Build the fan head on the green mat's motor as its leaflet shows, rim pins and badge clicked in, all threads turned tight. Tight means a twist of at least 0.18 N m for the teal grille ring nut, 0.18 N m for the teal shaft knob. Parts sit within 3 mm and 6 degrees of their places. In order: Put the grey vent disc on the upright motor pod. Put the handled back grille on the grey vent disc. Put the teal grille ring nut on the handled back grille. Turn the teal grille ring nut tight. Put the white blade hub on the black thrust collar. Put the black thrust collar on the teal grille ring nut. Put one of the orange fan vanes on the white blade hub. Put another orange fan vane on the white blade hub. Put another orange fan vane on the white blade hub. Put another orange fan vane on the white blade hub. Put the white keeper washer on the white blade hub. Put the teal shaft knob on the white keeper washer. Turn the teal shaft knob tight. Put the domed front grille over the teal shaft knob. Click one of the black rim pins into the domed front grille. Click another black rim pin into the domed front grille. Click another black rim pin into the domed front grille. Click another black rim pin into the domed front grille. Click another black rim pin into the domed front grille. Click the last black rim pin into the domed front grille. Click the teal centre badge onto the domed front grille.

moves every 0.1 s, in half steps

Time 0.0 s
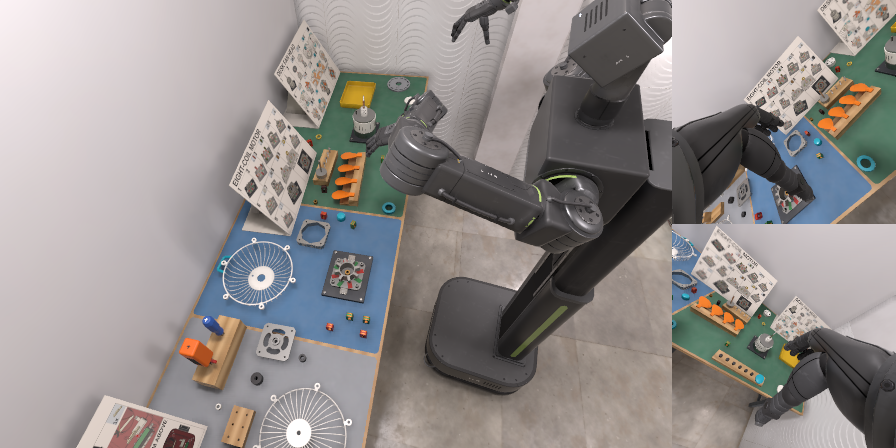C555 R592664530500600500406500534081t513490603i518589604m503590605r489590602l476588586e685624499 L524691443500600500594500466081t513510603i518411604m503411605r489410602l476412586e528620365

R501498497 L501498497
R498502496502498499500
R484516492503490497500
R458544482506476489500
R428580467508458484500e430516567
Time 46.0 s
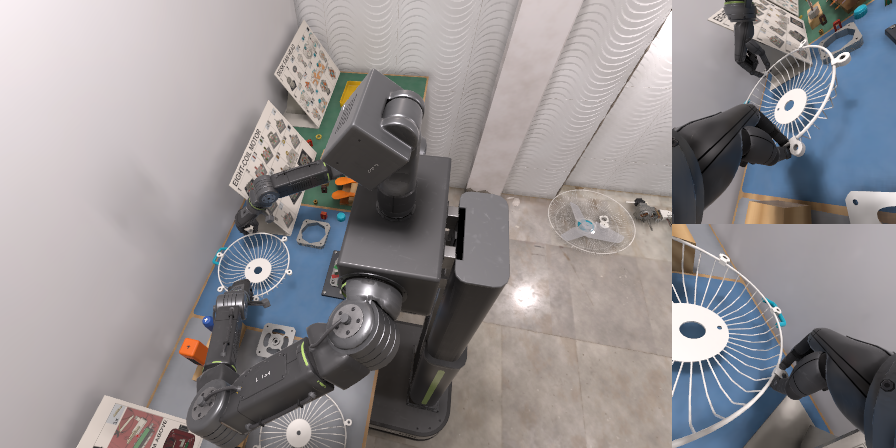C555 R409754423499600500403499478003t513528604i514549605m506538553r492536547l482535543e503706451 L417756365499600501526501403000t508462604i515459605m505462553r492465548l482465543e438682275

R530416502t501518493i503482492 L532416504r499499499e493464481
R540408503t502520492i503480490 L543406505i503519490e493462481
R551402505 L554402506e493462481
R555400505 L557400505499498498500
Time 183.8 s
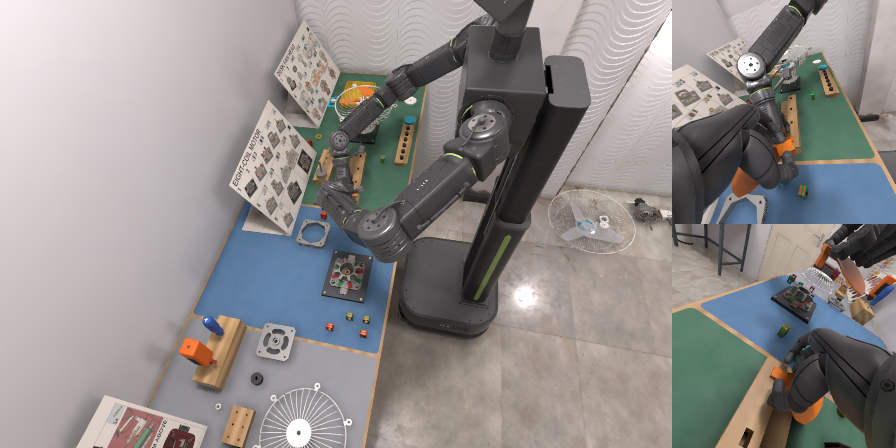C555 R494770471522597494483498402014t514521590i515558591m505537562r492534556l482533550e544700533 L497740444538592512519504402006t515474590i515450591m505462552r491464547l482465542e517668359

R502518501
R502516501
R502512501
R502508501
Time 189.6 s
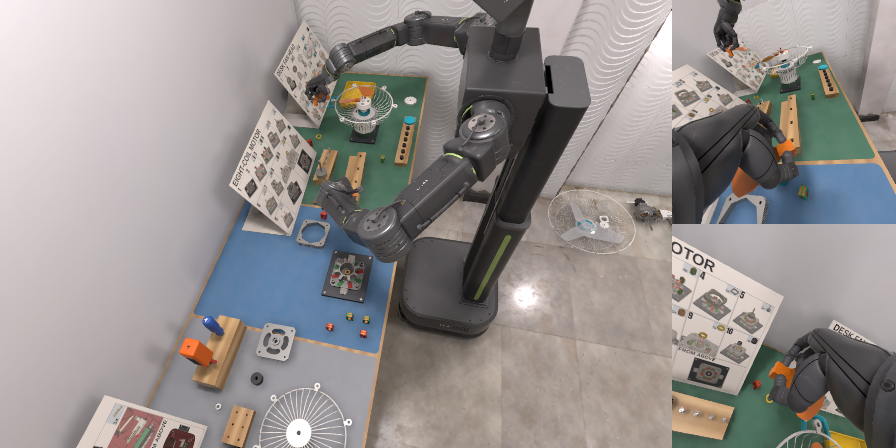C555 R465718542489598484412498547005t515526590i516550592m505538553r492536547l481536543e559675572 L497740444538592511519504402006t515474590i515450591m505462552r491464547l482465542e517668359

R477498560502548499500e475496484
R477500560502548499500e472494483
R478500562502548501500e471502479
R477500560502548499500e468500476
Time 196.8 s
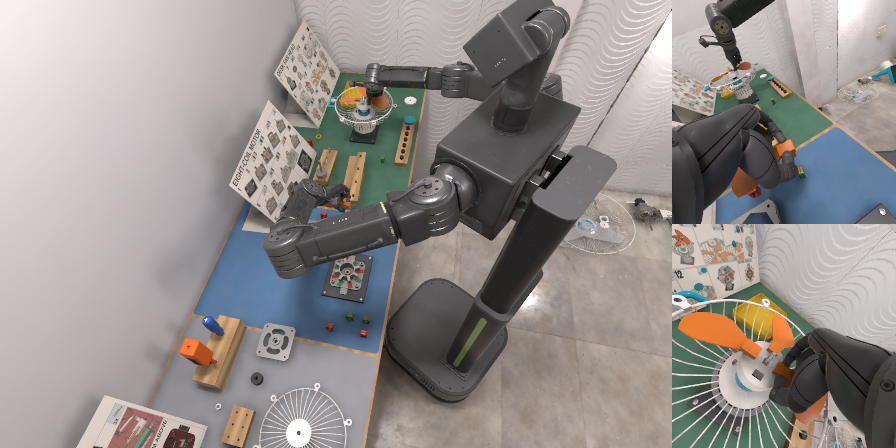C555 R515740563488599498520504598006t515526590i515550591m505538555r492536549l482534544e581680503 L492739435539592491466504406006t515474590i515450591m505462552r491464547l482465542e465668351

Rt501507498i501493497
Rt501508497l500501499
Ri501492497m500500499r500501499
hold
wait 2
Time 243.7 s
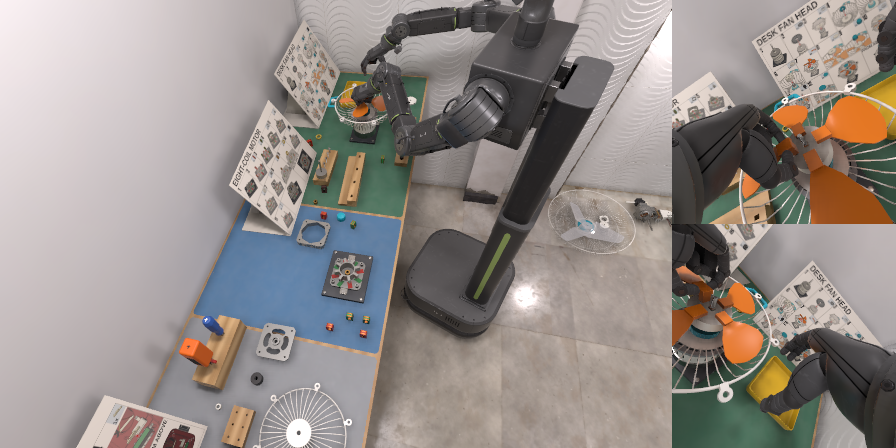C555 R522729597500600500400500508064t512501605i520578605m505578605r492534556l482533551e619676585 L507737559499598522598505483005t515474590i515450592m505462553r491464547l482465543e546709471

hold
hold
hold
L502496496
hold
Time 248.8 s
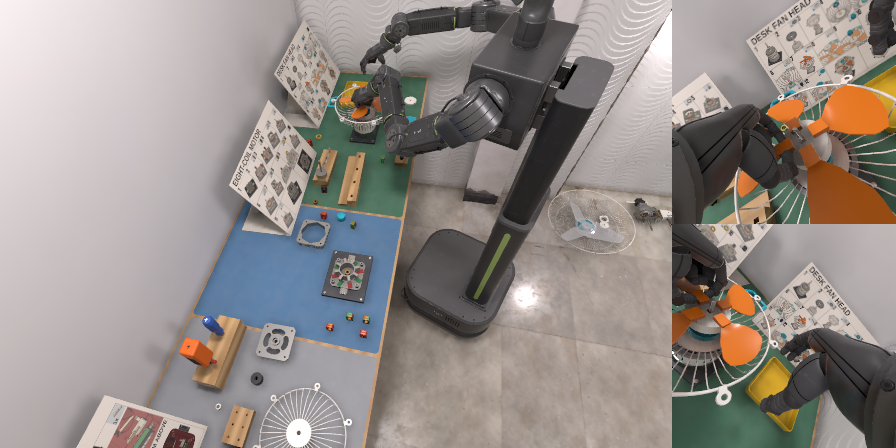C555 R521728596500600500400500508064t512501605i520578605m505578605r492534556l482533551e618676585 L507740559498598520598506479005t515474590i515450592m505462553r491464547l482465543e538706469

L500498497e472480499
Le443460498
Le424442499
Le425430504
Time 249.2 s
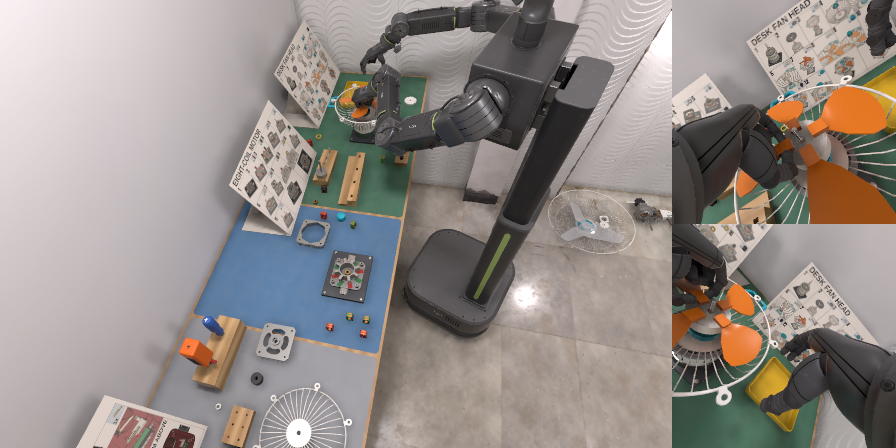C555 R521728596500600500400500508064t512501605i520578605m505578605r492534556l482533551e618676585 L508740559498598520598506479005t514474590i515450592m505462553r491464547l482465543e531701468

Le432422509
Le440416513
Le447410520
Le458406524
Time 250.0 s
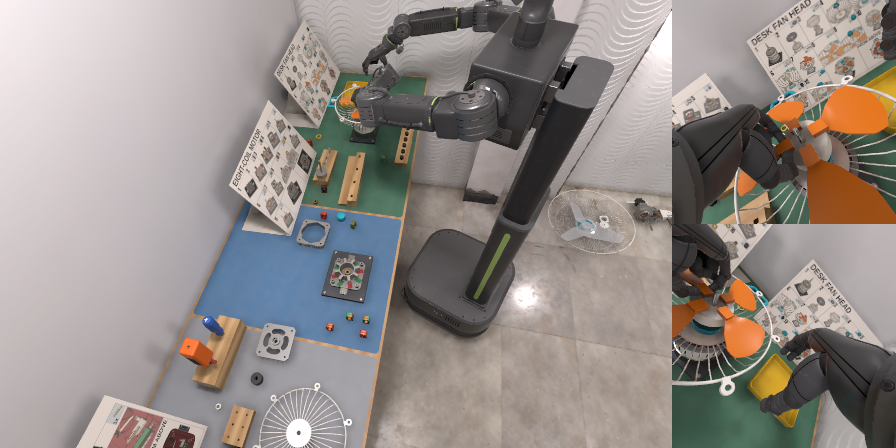C555 R523730597500600500400500508064t512501605i520578605m505578605r492534556l482533551e620676585 L507740559498598520598506479006t514474590i515449592m505462553r491464547l482465543e516676473

R576554525500494500500 Lt500502500i500498499
R589564528500492500500 Lt500503500i500498499
R596570530501492502500 L500494497t499504501i499497500
R597572532501492502500 L500482497t500503500i500498500
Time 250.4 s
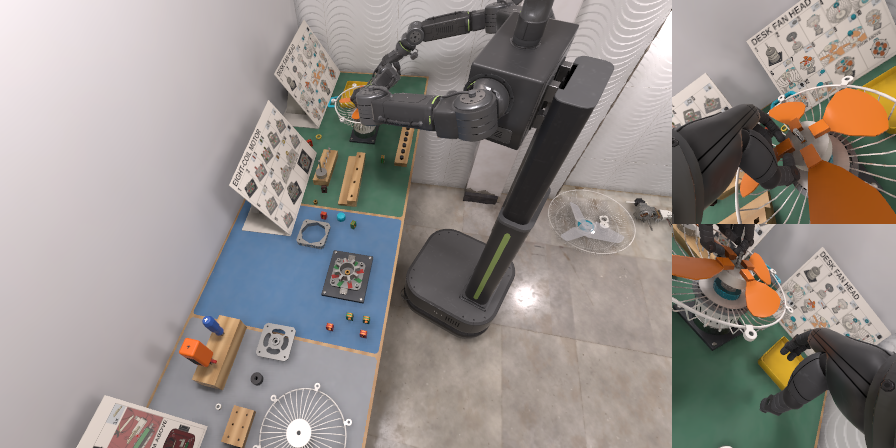C555 R539742603499600500400499503064t512501605i520578605m505578605r492534556l482533551e631678586 L507740559499598520598506479012t514478590i515446592m505462553r491464547l482465543e516675473

R598572534501494502500 L500466497t500501500i500497500m500501502r500500501l500500501
R598572534500494500500 L500446497t500499500i500498500m500501506r500503503l501502504
R595574533500494500500 L499438496500502500500m500502506r500502505l500501503
R584576529500494500500 L500446493500506500500m500501506r500501503l501502504
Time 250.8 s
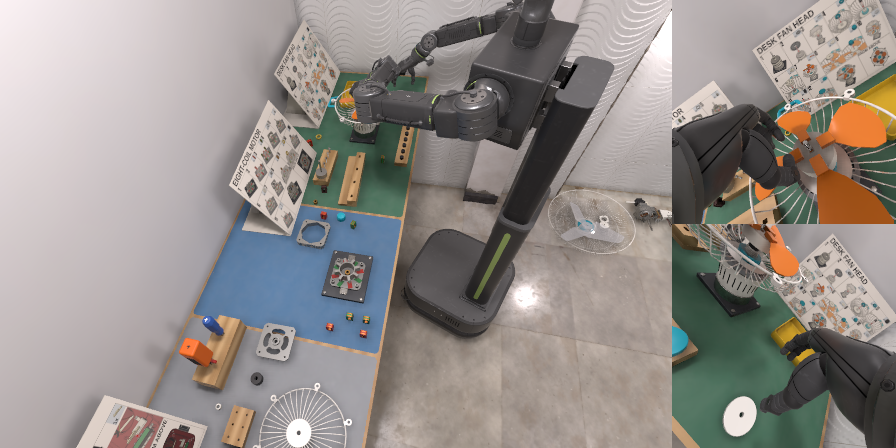C555 R554753609499600500400499500064t512501605i520578605m505578605r492534556l482533551e641681584 L507733559498598520598506479012t514478590i515444592m505464558r492466550l482466546e514672473

R568578521500494500500 L498466491500510500500m500500504r500500502l500500503
R545578513 L498492487500514500500m500499503r500500502
R524576505502498499500 L497508482499520498500l500500501
R510564500 L498506474499528498500r500500502l500500501
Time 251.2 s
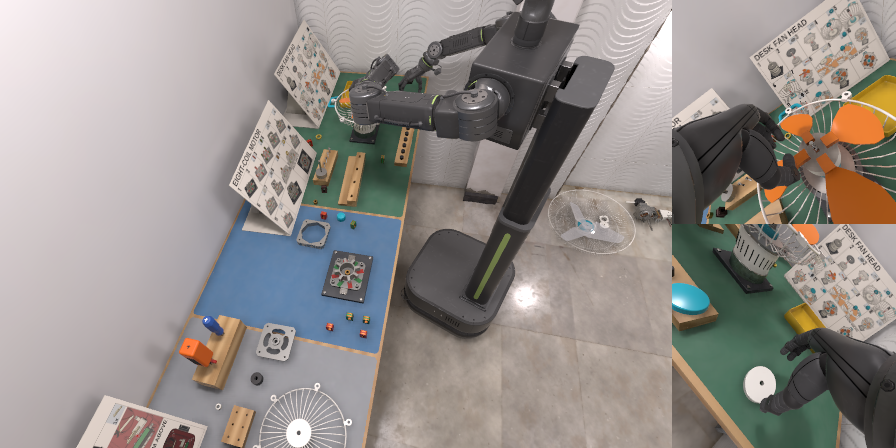C555 R563768612498600500400498497064t512501605i520578605m505578605r492534556l482533551e642687581 L507730557500598519595505470012t514478590i515444592m505463562r492466553l482466548e511670469

R503546498 L501494464496534498500r500500502
R502524496 L499484456496540498500
L501476452494542499500r500500502
R500502497 L503474450494544499500
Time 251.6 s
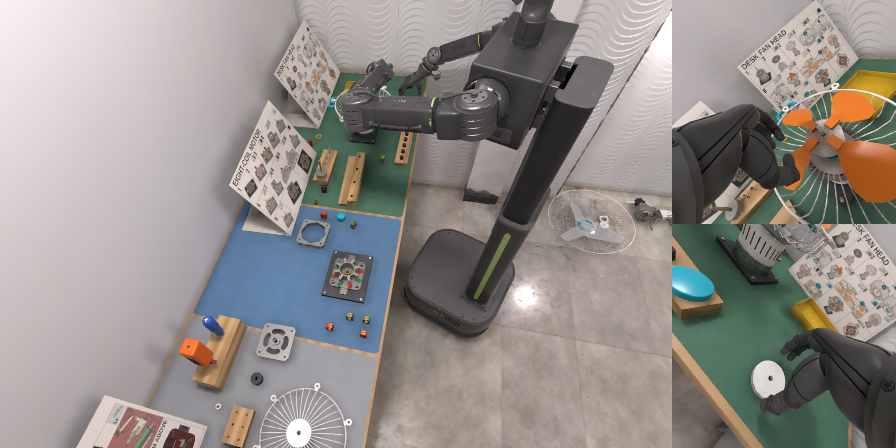C555 R563773612499600500400499497064t512501605i520578605m505578605r492534556l482533551e640691579 L507727550505599516586504449012t514478590i515444592m505463562r492466555l482466549e505668460

L503474450493544498500
L501476452495544496500
L500480457495538496500
R500496497 L499482466496530498500e484474462
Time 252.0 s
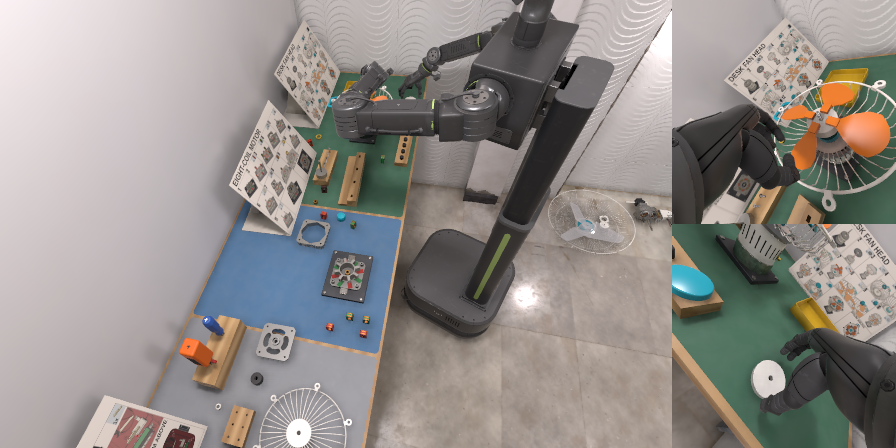C555 R563773612499600500400499497064t512501605i520578605m505578605r492534556l482533551e639691579 L507724542509599511571501429012t514478590i515444592m505463562r492466555l482466549e500664450

L502488476497522500500
L502492486
hold
hold
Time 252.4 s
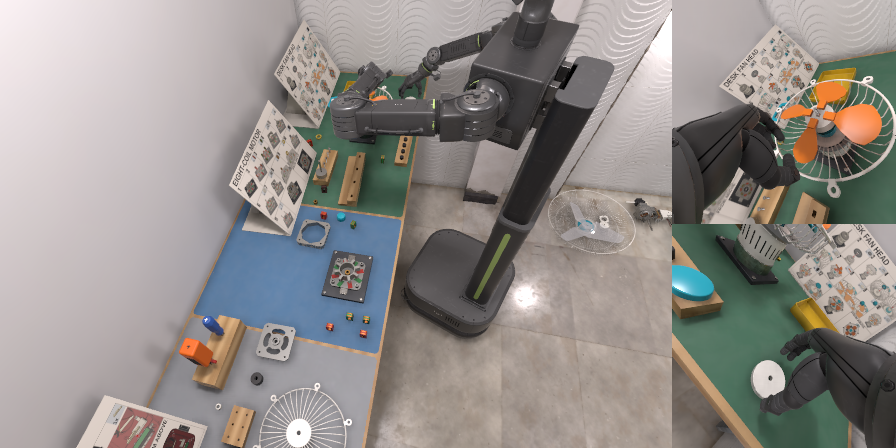C555 R563773612499600500400499497064t512501605i520578605m505578605r492534556l482533551e639691579 L507723540510599509565500424012t514478590i515444592m505463562r492466555l482466549e499661447

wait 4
R500496497
hold
hold
hold
R500510497
R502522499
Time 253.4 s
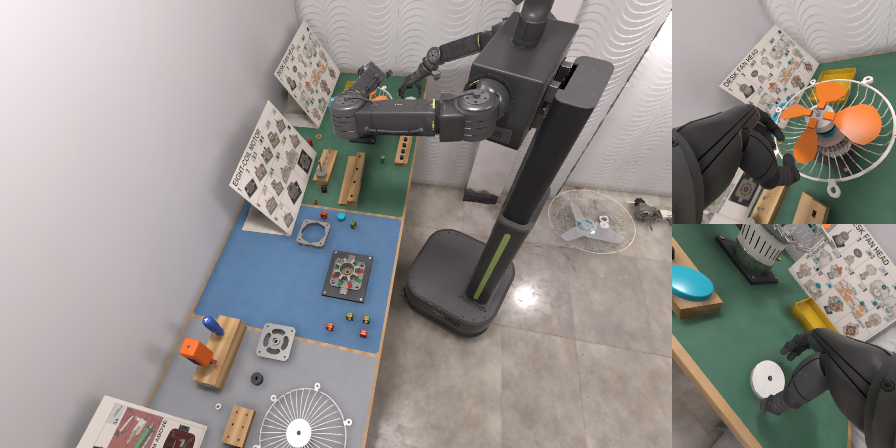C555 R563773612499600500400499497064t512501605i520578605m505578605r492534556l482533551e639691579 L507723540510599509565500424012t514478590i515444592m505463562r492466555l482466549e499661447

R500528497
R502524496
R500514497
R500506497
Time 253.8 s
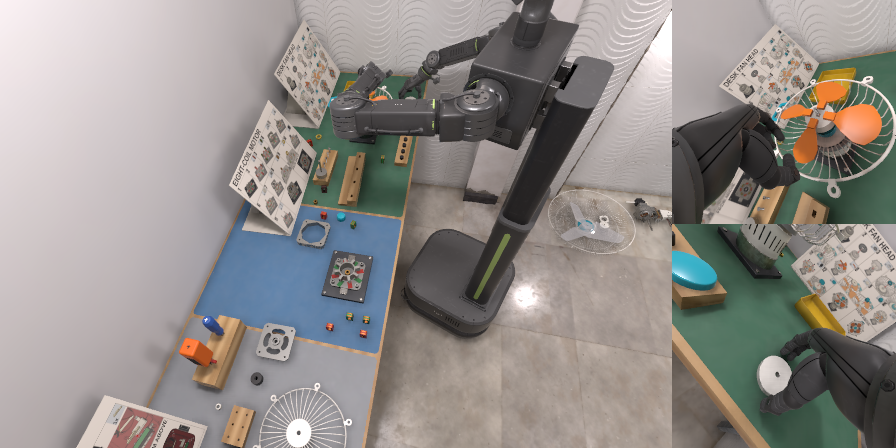C555 R563778612499600500400499497064t512501605i520578605m505578605r492534556l482533551e637694577 L507723540510599509565500424012t514478590i515444592m505463562r492466555l482466549e499661447

hold
hold
hold
Rt500504500i500495500m500495500
hold
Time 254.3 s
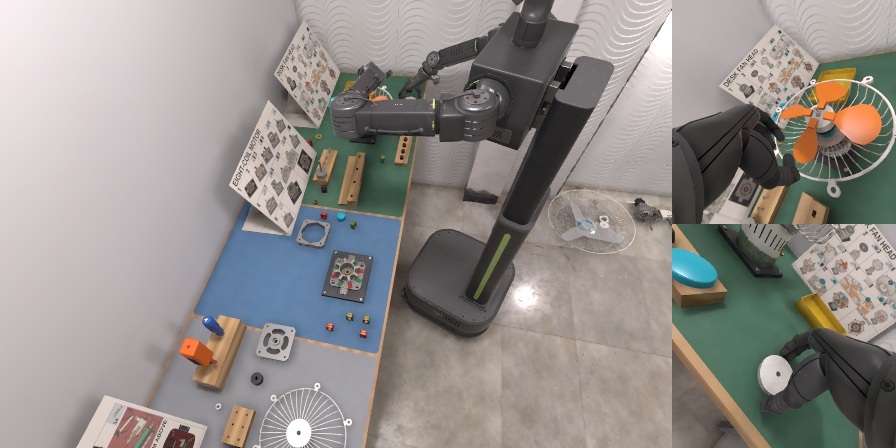C555 R563778612499600500400499497061t512502605i520576605m505576605r492534556l482533551e636695577 L507723540510599509565500424012t514478590i515444592m505463562r492466555l482466549e499661447

Rm500495500
Rt500504500i500495500m500495500
Rt500504500i500495500m500495500
Ri500495500m500495500
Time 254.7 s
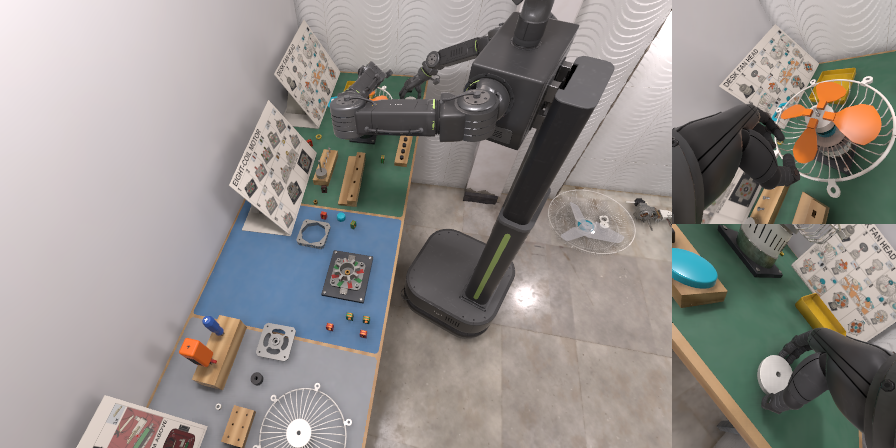C555 R563778612499600500400499497052t512505605i520570605m505569605r492534556l482533551e636694577 L507723540510599509565500424012t514478590i515444592m505463562r492466555l482466549e499661447

Rt500504500i500495500m500495500
Rt500504500i500495500m500495500
Rt500504500i500495500m500495500
Rt500501500i500499500m501500500
Rt501507500i500498500m500498500r500500499l500500499
Rt501512499i499496499m500496498r500500497l501500498
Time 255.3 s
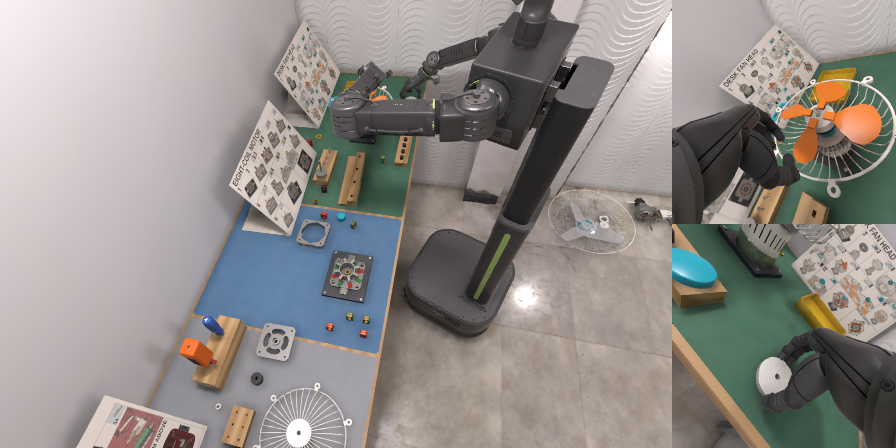C555 R563778612499600500400499497048t512505605i520566606m505565605r492534556l482533551e636695577 L507723540510599509565500424012t514478590i515444592m505463562r492466555l482466549e499661447

Rt501516499i499494499m500494498
Rt501514499l501500498
Rt501515499i500492499m500493499r500500498l501500498
Rr500500498
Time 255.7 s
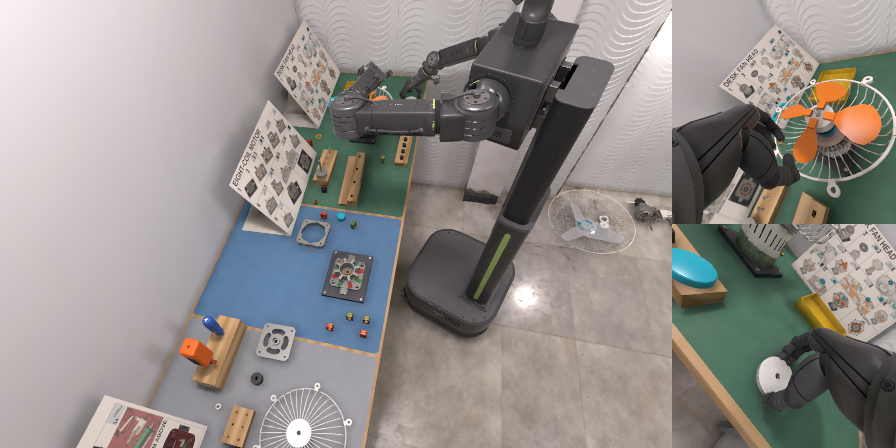C555 R563778612499600500400499497046t513507604i520566605m505565605r492534553l483533548e636694577 L507723540510599509565500424012t514478590i515444592m505463562r492466555l482466549e499661447

Rr500500498l500500498
Rr500500498l500500498
hold
Ri499493499r500500498l500500498
R500494497 L500500493
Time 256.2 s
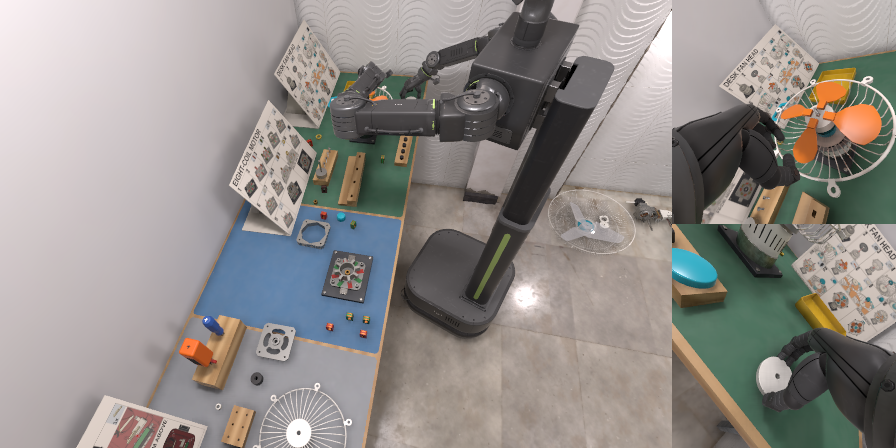C555 R563778612499600500400499497045t513507604i520565605m505565605r492533550l482533545e636694577 L507723540510599509565500424012t514478590i515444592m505463562r492466555l482466549e499661447

R500478497e506484511 L490500480
R500458497r500501498l500501499e516470518 L478500464
R500432497e526456525 L462498443
R498414494500498500500e532448526 L453498428
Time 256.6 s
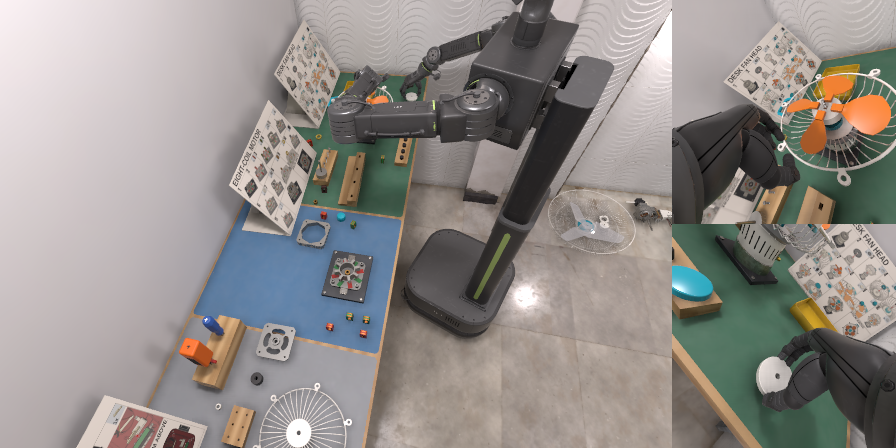C555 R563771612499600501400499497045t513507605i520565605m505565605r492534548l482534544e639690580 L503723534510599509565500424012t514478590i515444592m505463562r492466555l482466549e498661441

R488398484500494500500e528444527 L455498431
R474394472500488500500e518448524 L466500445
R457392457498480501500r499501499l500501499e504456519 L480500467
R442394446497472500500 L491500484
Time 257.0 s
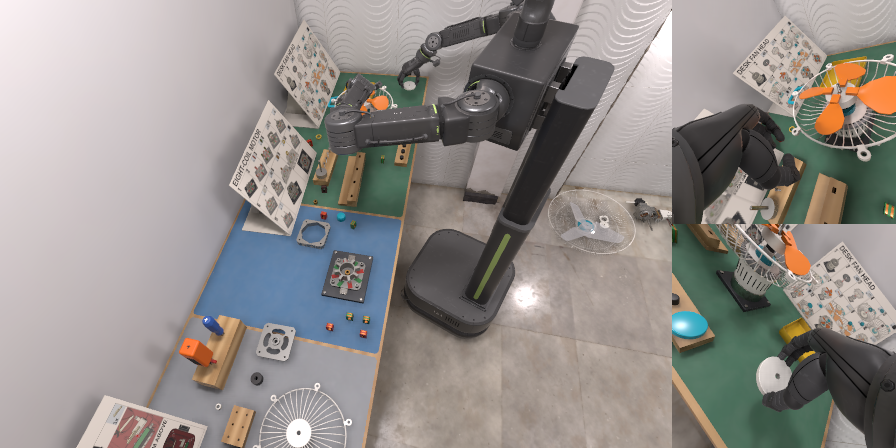C555 R558753608499600501401499489045t513507605i520565605m505565605r492535547l482534543e644681584 L498723526510599510565501424012t514478590i515444592m505463562r492466555l482466549e496660431

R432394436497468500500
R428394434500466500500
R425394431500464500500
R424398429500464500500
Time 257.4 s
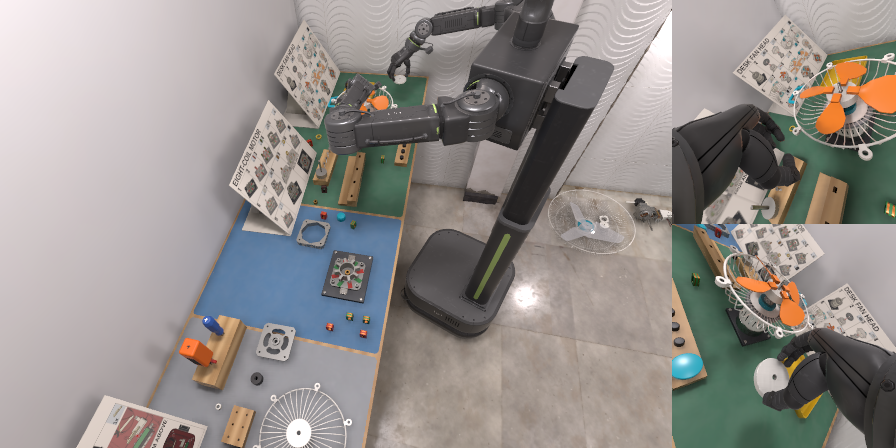C555 R546736597499600500405499470034t513514604i520561605m505561604r491535547l482535543e639676586 L497723526510599509565500424012t514478590i515444592m505463562r492466555l482466549e496660431

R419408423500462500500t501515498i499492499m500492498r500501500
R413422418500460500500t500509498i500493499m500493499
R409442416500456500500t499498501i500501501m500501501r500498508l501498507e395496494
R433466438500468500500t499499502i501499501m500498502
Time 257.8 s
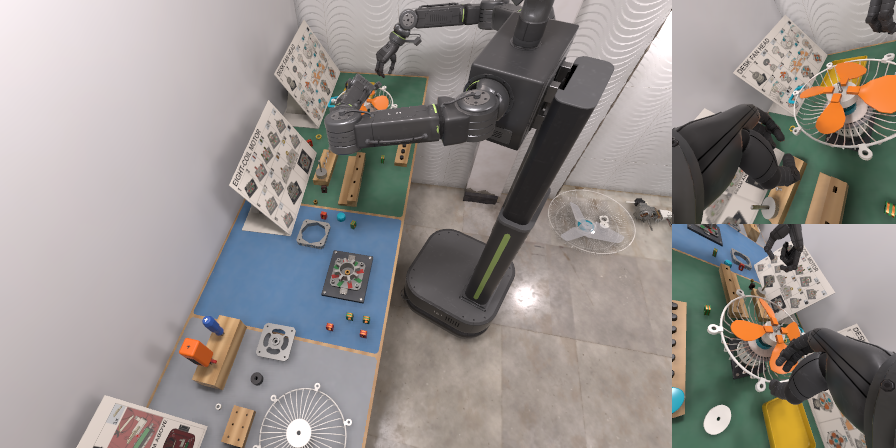C555 R531723584499600500415499448021t513523603i520556605m505556604r491534551l482533546e625675586 L497723526510599509565500424012t514478590i515444592m505463562r492466555l482466549e496660431

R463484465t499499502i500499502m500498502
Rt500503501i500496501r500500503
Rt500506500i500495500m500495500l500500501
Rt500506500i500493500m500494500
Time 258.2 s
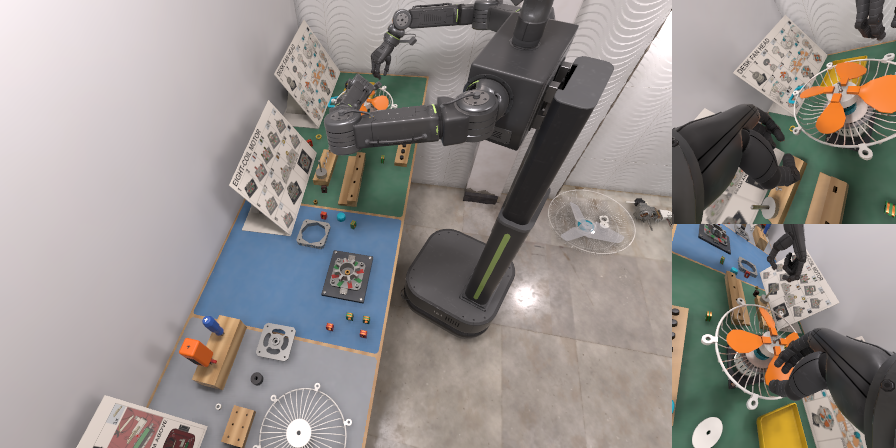C555 R528722581499600500417499444015t513525605i520553606m505552606r491533555l482533550e620675586 L497723526510599509565500424012t514478590i515444592m505463562r492466555l482466549e496660431

Rt500506500i500493500m500494500
Rt500505500i500494500m500494500
Rt500505500i500493500m500494500
R503498498500502500500t500497500i500503500m500505500
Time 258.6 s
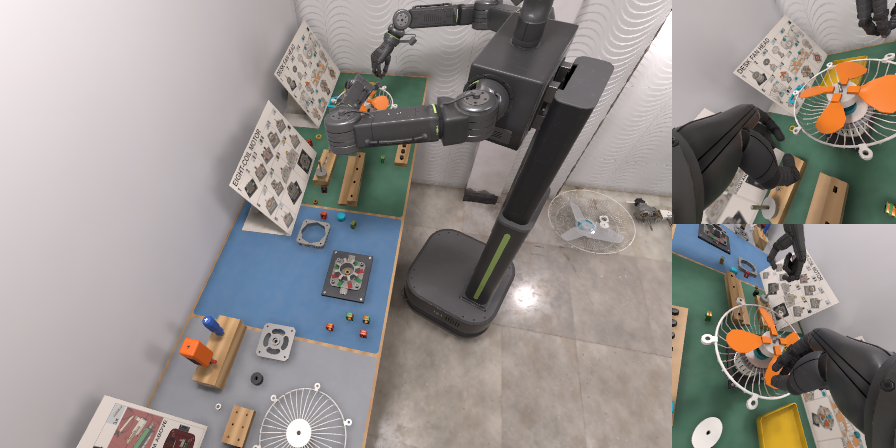C555 R528722581499600500417499444002t513531605i520545606m505545606r491533556l482533550e620675586 L497723526510599509565500424012t514478590i515444592m505463562r492466555l482466549e496660431

R506498501500508500500t500490499i500512499m500512499
R511498504500518500500t500484500i500517500m500518500
R514498509500528500500t500482500i500519500m500519500
R520500513500536500500t500481500i500520500m500519500
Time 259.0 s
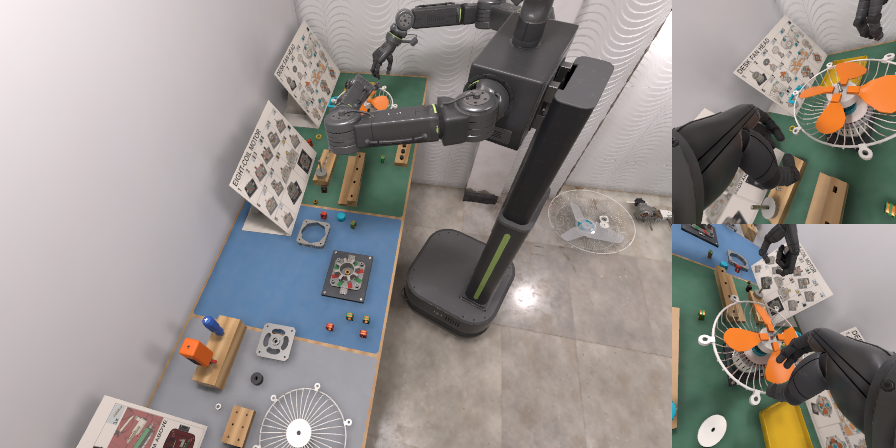C555 R530722582499600500411499454037t513514605i520564606m505565606r491533556l482533550e623675586 L497723526510599509565500424012t514478590i515444592m505463562r492466555l482466549e496660431

R522500516500542500500t500484500i500517500m500516500
R523502518500544500500
R523504518500546500500
R523506518500548500500
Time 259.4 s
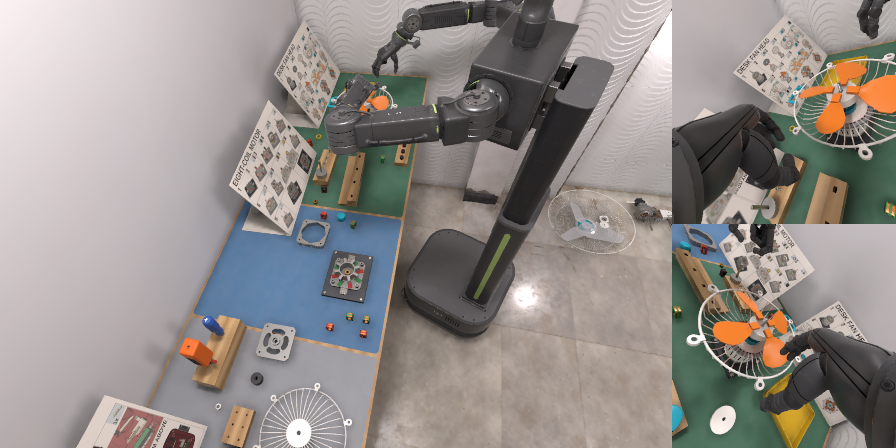C555 R533723586499600500402500479064t513501605i520577606m505578606r491533556l482533550e629674587 L497723526510599509565500424012t514478590i515444592m505463562r492466555l482466549e496660431

R523508518500548500500
R523512518501548502500
R526516518501548502500
R523522518498548501500
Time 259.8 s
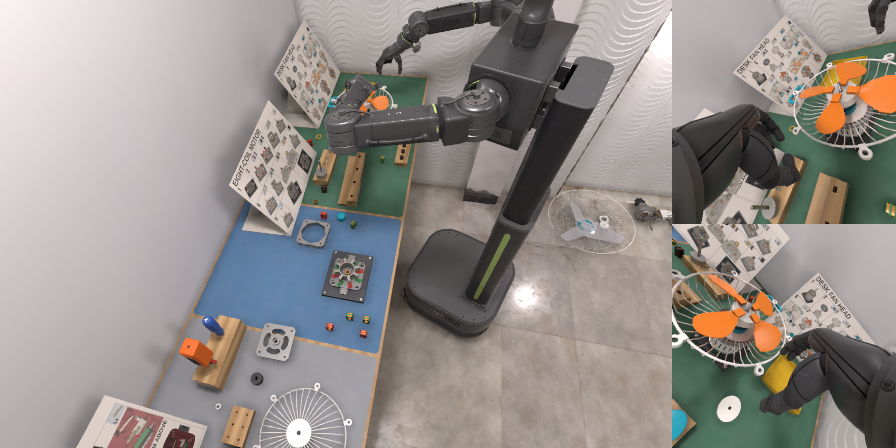C555 R537725589499600501400499508064t513501605i520578606m505578606r491533556l482533550e635673587 L497723526510599509565500424012t514478590i515444592m505463562r492466555l482466549e496660431

R524530519498548501500
R523542518500546500500
R521562514500540500500
R516584511500532500500e496534488
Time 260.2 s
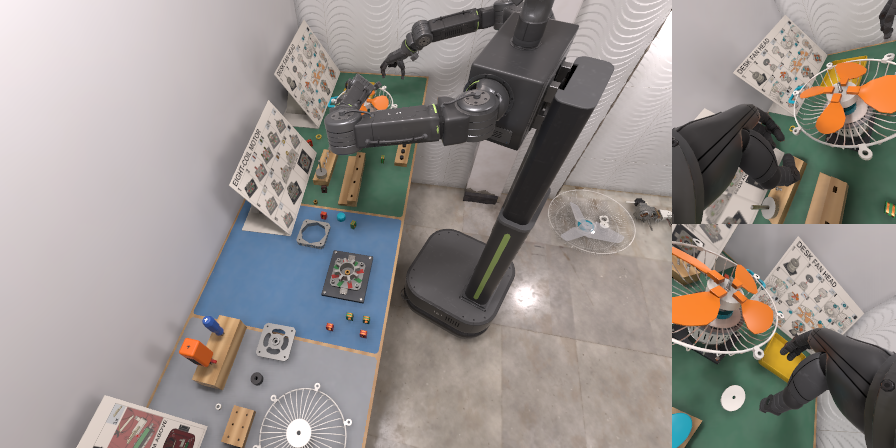C555 R541734593499600500406499533064t513501605i520578606m505578606r491533556l482533550e638676586 L497723526510599509565500424012t514478590i515444592m505463562r492466555l482466549e496660431

R509608506500520500500e486542485
R506624501e480550480
R504628499e475556476
R503624498e472556473
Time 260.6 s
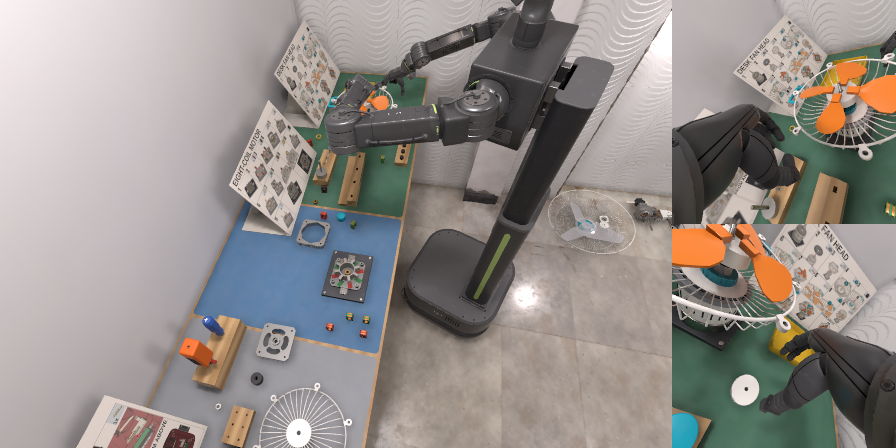C555 R542755593499600499408500539064t513501605i520578606m505578606r491533556l482533550e635684583 L497723526510599509565500424012t514478590i515444592m505463562r492466555l482466549e496660431

R502612496503500500500e470552473
R502596496
R502576496
R502554499
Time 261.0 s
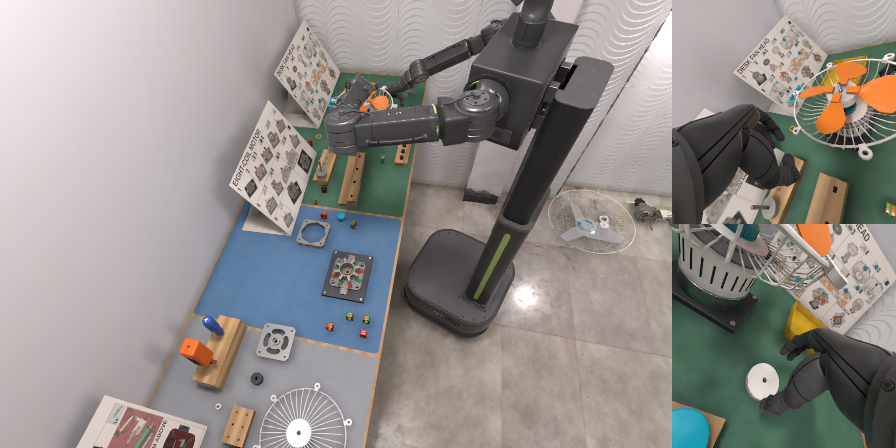C555 R542771593499600500408499539064t513501605i520578606m505578606r491533556l482533550e631692579 L497723526510599509565500424012t514478590i515444592m505463562r492466555l482466549e496660431

R503532498
R502512499
hold
R500498497
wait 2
